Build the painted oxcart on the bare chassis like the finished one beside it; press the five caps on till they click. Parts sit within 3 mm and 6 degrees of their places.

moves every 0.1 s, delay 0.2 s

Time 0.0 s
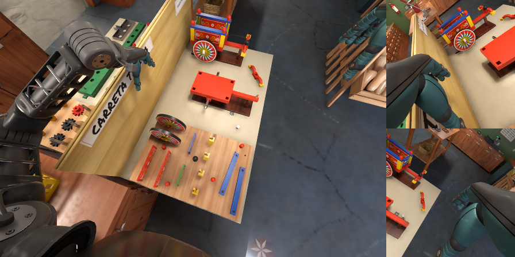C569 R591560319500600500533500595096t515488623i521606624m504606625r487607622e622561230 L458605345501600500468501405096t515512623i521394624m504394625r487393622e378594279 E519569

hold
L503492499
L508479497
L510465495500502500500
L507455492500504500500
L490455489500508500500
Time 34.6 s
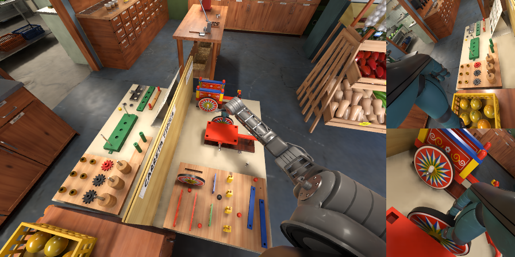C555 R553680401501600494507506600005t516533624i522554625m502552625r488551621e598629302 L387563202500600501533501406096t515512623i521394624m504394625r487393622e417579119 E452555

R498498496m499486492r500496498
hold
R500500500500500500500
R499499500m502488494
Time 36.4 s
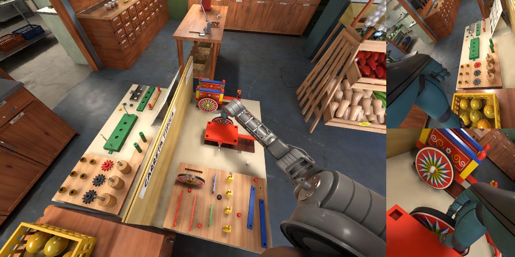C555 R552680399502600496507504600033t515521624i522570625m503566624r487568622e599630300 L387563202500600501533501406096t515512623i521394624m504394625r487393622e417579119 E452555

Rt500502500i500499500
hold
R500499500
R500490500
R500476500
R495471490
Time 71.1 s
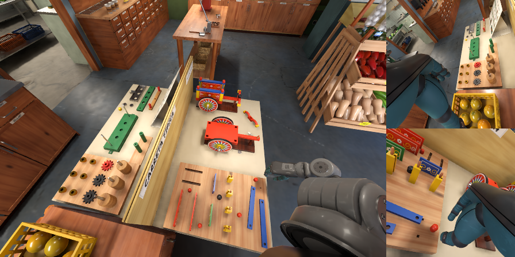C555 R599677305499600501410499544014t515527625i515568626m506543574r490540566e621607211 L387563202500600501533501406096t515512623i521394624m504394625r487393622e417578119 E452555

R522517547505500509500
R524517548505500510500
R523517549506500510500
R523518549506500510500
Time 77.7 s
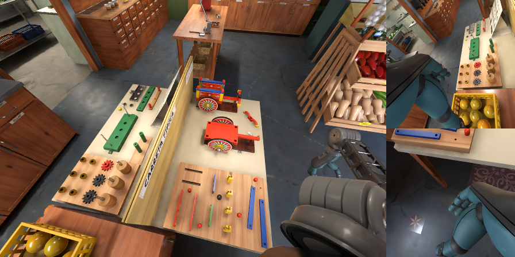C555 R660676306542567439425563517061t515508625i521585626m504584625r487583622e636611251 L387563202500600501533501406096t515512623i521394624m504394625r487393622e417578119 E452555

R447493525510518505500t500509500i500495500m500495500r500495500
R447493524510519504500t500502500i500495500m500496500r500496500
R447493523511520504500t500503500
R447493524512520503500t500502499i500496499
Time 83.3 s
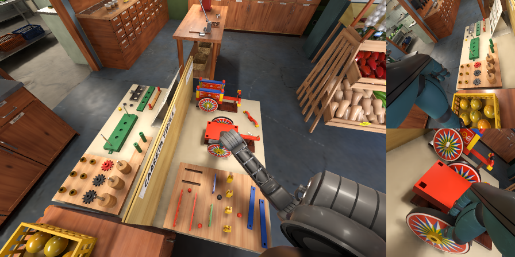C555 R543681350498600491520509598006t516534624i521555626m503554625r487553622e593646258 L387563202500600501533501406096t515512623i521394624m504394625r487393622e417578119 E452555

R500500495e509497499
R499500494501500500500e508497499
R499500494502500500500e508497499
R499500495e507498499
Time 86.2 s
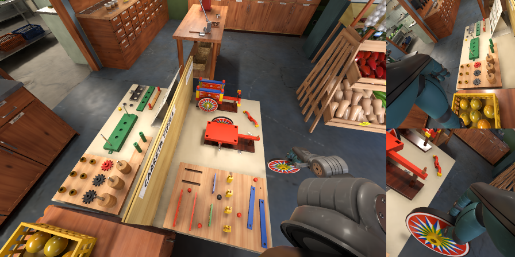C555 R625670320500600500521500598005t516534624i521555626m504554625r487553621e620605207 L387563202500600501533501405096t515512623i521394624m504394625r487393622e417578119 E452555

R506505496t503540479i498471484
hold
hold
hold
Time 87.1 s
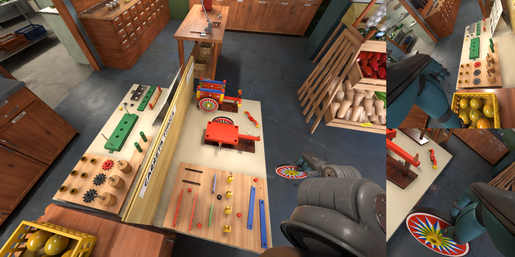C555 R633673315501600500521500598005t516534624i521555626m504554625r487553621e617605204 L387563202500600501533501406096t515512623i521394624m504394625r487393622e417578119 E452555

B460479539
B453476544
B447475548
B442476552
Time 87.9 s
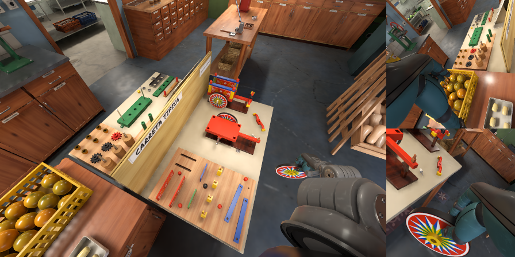C555 R633673315501600500521500598005t516534624i521555626m504554625r487553621e620605204 L387563202500600501533501406096t515512623i521394624m504394625r487393622e422578114 E452555

B435488554
B438491552
R500500500i498470483m501493497r501496499 B443493548
B448496544
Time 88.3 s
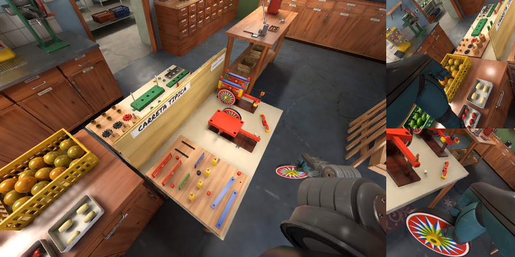C555 R633673315501600500521500598005t516534624i521555626m504554625r487553621e620605204 L387563202500600501533501406096t515512623i521394624m504394625r487393622e421578115 E452555

B455499538
B463501532
B471501525
B479501518
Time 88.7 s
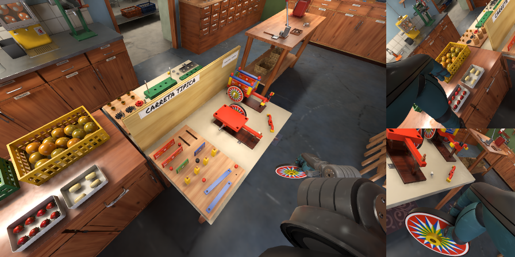C555 R633673315501600500521500598006t516534624i521555626m504555625r488553622e617605204 L387563201500600501533501406096t515512623i521394624m504394625r487393622e417578119 E452555

Rr501494497 B488501510
hold
hold
hold
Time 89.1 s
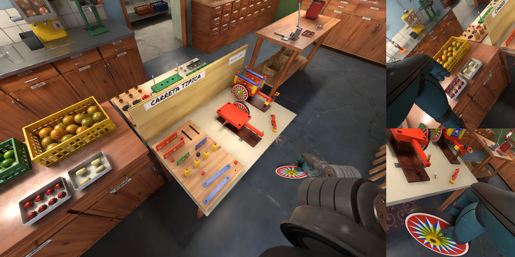C555 R633673315501600500521500598006t516534624i521555626m504555625r488553622e617605204 L387563201500600501533501406096t515512623i521394624m504394625r487393622e417578119 E452555

Rr500496498
hold
hold
R500500500
R500502500 L500503500
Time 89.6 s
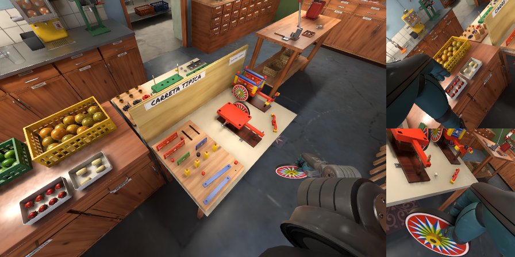C555 R633673315501600500521500598006t516534624i521555626m504555625r487553622e617605204 L387563202500600501533501406096t515512623i521394624m504394625r487393622e417578119 E452555

R500506500e500506500 L500506500e500506500
R500510500e500511500 L500510500e500510500
R500512500e501514500 L500513500e500514500
R500515500e501516500 L500516500e500517500
R500519500e500519500 L500520500e500520500
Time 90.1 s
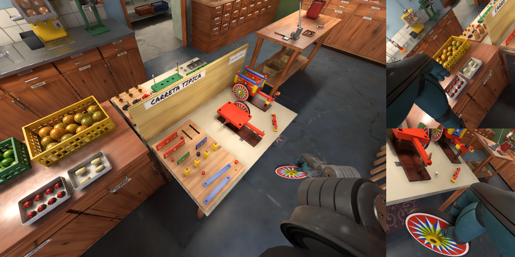C555 R633674315501600500521500598006t516534624i521555626m504555625r487553622e617605204 L387564202500600501533501406096t515512623i521394624m504394625r487393622e417578119 E452555

R500522500e499521500 L500523500e501522500
R500525500e499523501 L500526500e501524499
R500524500e500522501 L500524500e501523499
R500522500e500521500 L500522500e500522500
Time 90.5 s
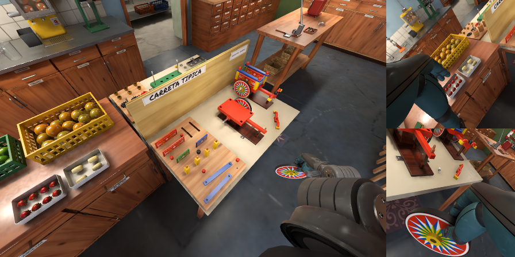C555 R633674315501600500521500598006t516534624i521555626m504555625r487553622e617605204 L387564202500600501533501406096t515512623i521394624m504394625r487393622e417579119 E452555

R500519500e500520500 L501520500e500520500
R500519500e500520500 L501520500e500520500
R500519500t503539480i498469482m500493497r501495498e500520500 L500520500e500520500
R500521500e500521500 L500521500e500521500
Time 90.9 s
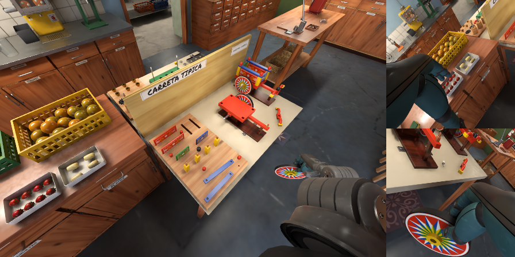C555 R633675315501600500521500598006t516534624i521555626m504555625r487553622e617606204 L387565202500600501533501406096t515512623i521394624m504394625r487393622e417581118 E452555

R500521501e500522500 L500522500e500521500
R500520500e500521500 L500520500e500520500
R500520500e500520500 L500520500e500521500
R500520500e500520500 L500520500e500520500
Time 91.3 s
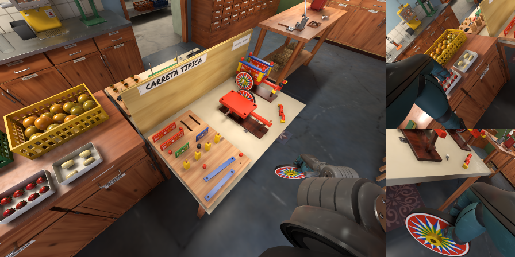C555 R633675316501600500521500598006t515534624i521554626m504554625r487553622e616607204 L387565202500600501533501406096t515512623i521394624m504394625r487393622e417581118 E452555

R501519500e501520500 L500520500e500520500
R500520500e501521500 L500521500e500521500
R500522500e500522500 L500523500e500523500
R500521500e500522500 L500521500e500522500
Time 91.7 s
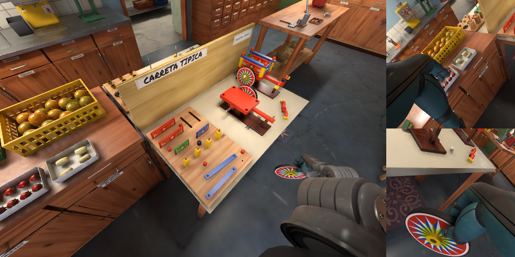C555 R633675315501600500521500598006t515534624i521554626m504554625r487553622e617607204 L387565202500600501533501406096t515512623i521394624m504394625r487393622e417581119 E452555

R500521500e500522500 L500521500e500522500
R500522500e500522500 L500523500e500522500
R500521500e500521500 L500522500e500521500
R500519501e500520500 L500519500e500520500
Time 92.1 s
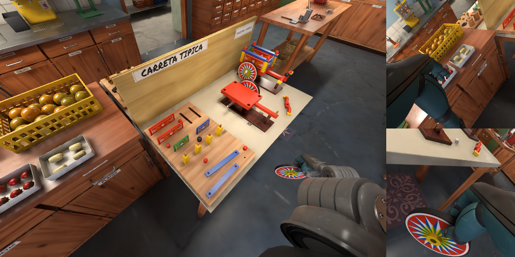C555 R633675315501600500521500598006t515534624i521554626m504554625r487553622e617605204 L387565202500600501533501406096t515512623i521394624m504394625r487393622e417579119 E452555

R500518501e500519500 L500518500e500519500
R500518500e500519500 L500519500e500519500
R500520500e500519500 L500521500e500520500
R500519500e500519500 L500520500e500519500
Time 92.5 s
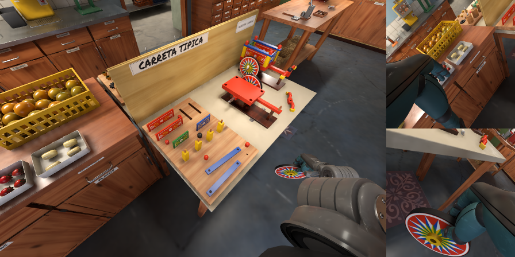C555 R633675316501600500521500598006t515534624i521554626m504554625r487553622e616607204 L387565202500600501533501406096t515512623i521394624m504394625r487393622e417581119 E452555

R500519500e500519500 L500519500e500519500
R500518500e501519500 L500518500e500518500
R500520500e501520500 L500520500e500520500
R500521500e500521500 L500521500e500521500
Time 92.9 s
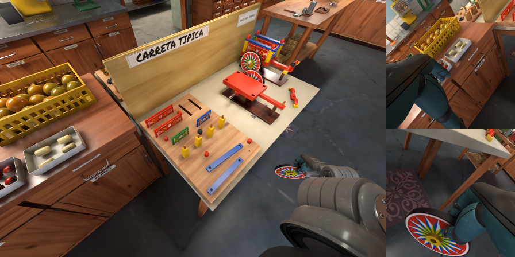C555 R633675315501600500521500598006t515534624i521554626m504554625r487553622e617607204 L387565201500600501533501406096t515512623i521394624m504394625r487393622e417581119 E452555

R501521500e500521500 L500521500e500521500
R501520500e500521500 L500521500e500521500
R500520500e500521500 L500521500e500521500
R500520500e500520500 L501521500e500521500
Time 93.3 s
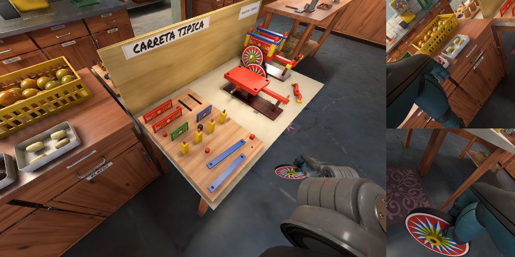C555 R633675315501600500521500598006t515534624i521554626m504554625r487553622e617607204 L387565201500600501533501406096t515512623i521394624m504394625r487393622e417581119 E452555

R500520500e500520500 L500520500e500520500
R500518500e501519500 L500518500e499518500
R500514500e501518499 L500515500e499516501
R500510500e501514499 L500511500e499512501
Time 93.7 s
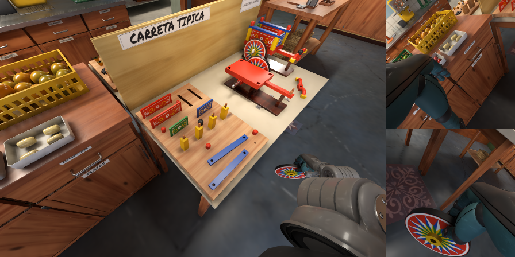C555 R633675315501600500521500598006t515534624i521554626m504554625r487553622e617605204 L387565201500600501533501406096t515512623i521394624m504394625r487393622e417579119 E452555

R500508500e500509500 L500508500e500508500
Le500504500
hold
hold
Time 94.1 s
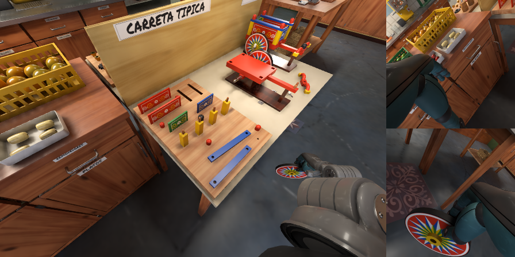C555 R633673315501600500521500598006t515534624i521554626m504554625r487553622e617604204 L387563201500600501533501406096t515512623i521394624m504394625r487393622e417578119 E452555

hold
R500502500 L500502500
R500505500e500504500 L500505500e500505500
R500508500e501508500 L500509501e500509500
R500512500e501513500 L500513500e500513500
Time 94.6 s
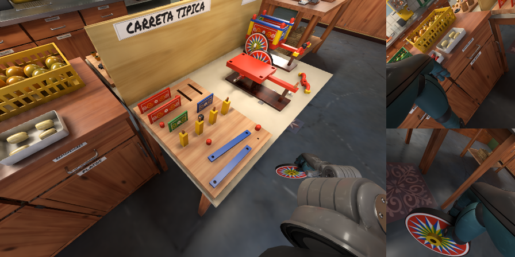C555 R633673315501600500521500598006t515534624i521554626m504554625r487553622e617605204 L387563201500600501533501406096t515512623i521394624m504394625r487393622e417579119 E452555

R500516501e500517500 L500517500e500517500
R500521500e500520501 L500521500e501521500
R500524500e499522501 L500525500e501524499
R501525500e499523501 L500525500e501524499
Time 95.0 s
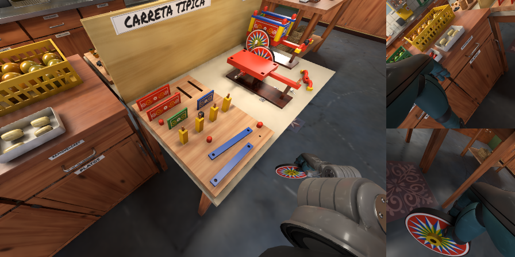C555 R633673316501600500521500598006t515534624i521554626m504554625r487553622e617605204 L387563202500600501533501406096t515512623i521394624m504394625r487393622e417578119 E452555

R501522500e500521500 L501522500e500521500
R500521500e500521500 L501521500e500521500
R499520500e500521500 L500521500e500521500
R500520500e500521500 L500521500e500521500
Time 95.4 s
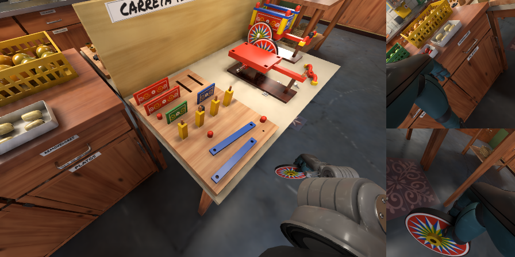C555 R633675315501600500521500598006t515534624i521554626m504554625r487553622e617605204 L387565202500600501533501406096t515512623i521394624m504394625r487393622e417579119 E452555

R500521500e500521500 L500521500e500521500
R500520500e500520500 L500520500e500520500
R500519500e500519500 L500519500e500519500
R500518500e501519500 L500519500e500519500
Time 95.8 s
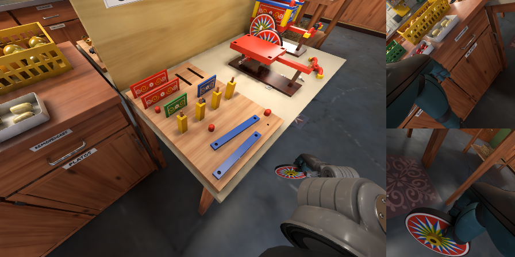C555 R633675315501600500521500598006t515534624i521554626m504554625r487553622e617605204 L387565202500600501533501406096t515512623i521394624m504394625r487393622e417579119 E452555

R500520500e501521500 L500521500e500521500
R500521501e500522500 L500522500e500522500
R501520501e500521500 L500521500e500521500
R500520500e500520500 L500521500e500521500
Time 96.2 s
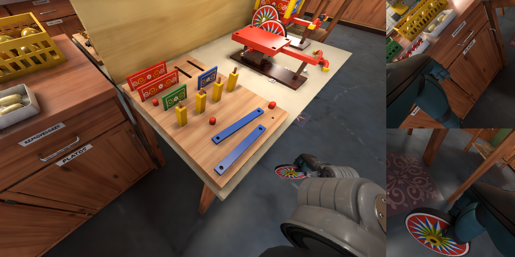C555 R633675315501600500521500598006t515534624i521554626m504554625r487553622e617606204 L387565202500600501533501406096t515512623i521394624m504394625r487393622e417580119 E452555

R500521500e500521500 L500522500e500521500
R500522500t503538481m501494497e500521500 L500522500e500521500
R500520500e500520500 L500520500e500520500
R500519500e500519500 L500519500e500519500
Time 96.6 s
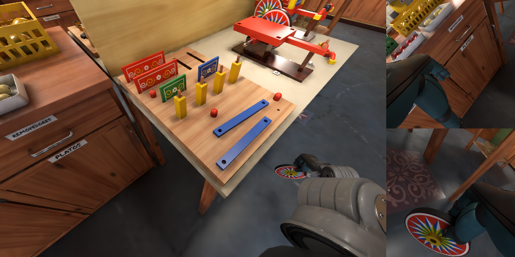C555 R633675316501600500521500598006t515534624i521554626m504554625r487553622e617605204 L387565201500600501533501406096t515512623i521394624m504394625r487393622e417580119 E452555

R500518500e500519500 L500519500e500519500
R500518500e500519500 L500519500e500519500
R500519500e500519500 L500520500e500520500
R500519500e500519500 L500520500e500519500
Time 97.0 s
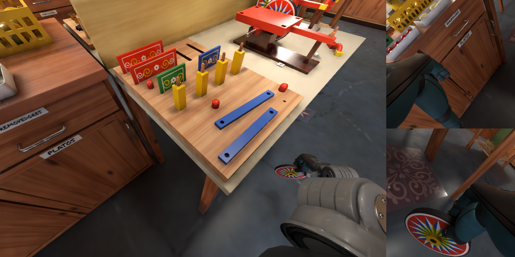C555 R633675315501600500521500598006t515534624i521554626m505554625r487553622e617606204 L387565201500600501533501406096t515512623i521394624m504394625r487393622e417581119 E452555

R500519500e500520500 L500519501e500519500
R500519500e500520500 L500519501e499519500
R500518500e501519500 L500518500e500519500
R500515500e501518499 L500516500e499517501
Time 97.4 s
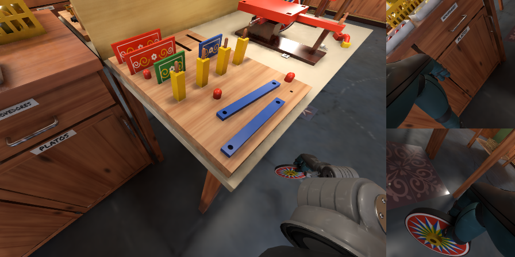C555 R633675315501600500521500598006t515534624i521554626m505554625r487553622e616605204 L387565202500600501533501406096t515512623i521394624m504394625r487393622e417579119 E452555

R501511500e501514499 L501512500e499513501
R501507500e501508500 L501507500
hold
hold
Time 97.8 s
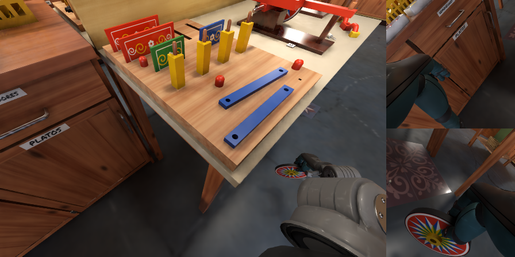C555 R633673315501600500521500598006t515534624i521554626m505554625r487553622e617605204 L387563202500600501533501406096t515512623i521394624m504394625r487393622e417578119 E452555

R498500502
R492501510501499500500e505502506
R485502519502498500500e511502513
R481509526503497500500e516503519
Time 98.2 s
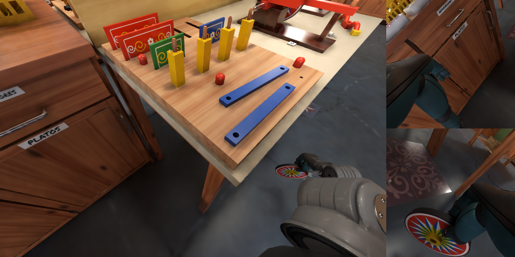C555 R633673316501600500521500598006t515534624i521554626m505554625r487553622e617605204 L387563202500600501533501406096t515512623i521394624m504394625r487393622e417578119 E452555

R479516529504497500500e510514522
R478521530504497500500e497529521
R476522529504496501500
R476522528504496501500
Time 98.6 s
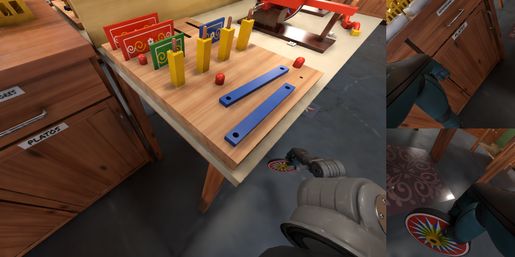C555 R626677326501600504517496598006t515534624i521554626m505554625r487553622e622608212 L387563202500600501533501405096t515512623i521394624m504394625r487393622e417578119 E452555

R477522529505496500500e494523522
R478522529505496500500e495521523
R479522529505496501500
R478521529505496501500
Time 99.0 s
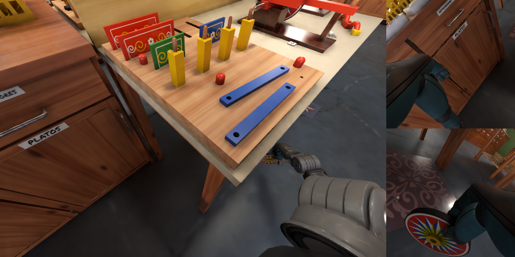C555 R615687339499599510511490599006t515534624i521554626m505554625r487553622e619620222 L387563202500600501533501406096t515512623i521394624m504394625r487393622e417578119 E452555

R477521528505496501500
R477522528505496501500 L499500500
R478522529505495501500
R478521529505495501500
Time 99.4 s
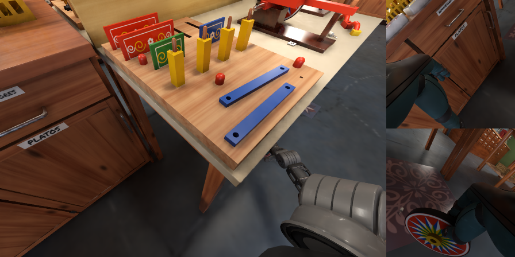C555 R604697353497598518504482598006t515534624i521554626m505554625r487553622e614631235 L387563202500600501533501406096t515512623i521394624m504394625r487393622e417578119 E452555

R478521529505496501500
R478522528505496501500
R477522528505496501500
R478521529505496501500
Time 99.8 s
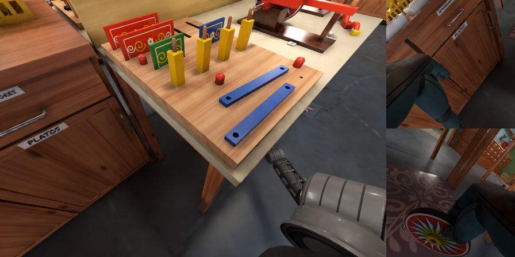C555 R596706365494597524499476597006t515534624i521554626m505554625r487553622e611636244 L387563202500600501533501406096t515512623i521394624m504394625r487393622e417578119 E452555

R478521529505496501500
R478522529504497501500
R478522529503497502500
R479523529503497502500
